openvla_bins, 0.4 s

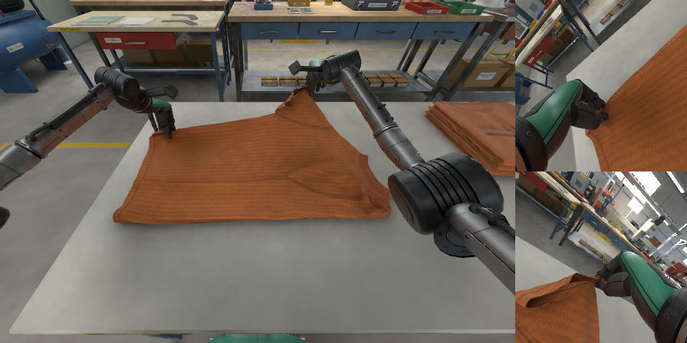R 176 -280 672, -1 31 95, 1 -95 31, 0, tips 14 45 124, 22 55 127, 4 45 124, -13 47 122, -27 49 109. L -279 -125 635, 1 70 71, 0 71 -70, 0, tips 15 -37 124, 21 -52 126, 4 -50 126, -13 -47 122, -27 -49 110. Base. Head 0 36. Camera 420, 0 -67 -74

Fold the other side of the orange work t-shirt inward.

128 116 102 116 128 128 0 128 128 128 128 128 128 128 128 128 128 128 128 128 128 128 128 127 123 128 128 128 0 128 128 128 128 128 128 128 128 128 128 128 128 128 128 128 128 128 128 128 128
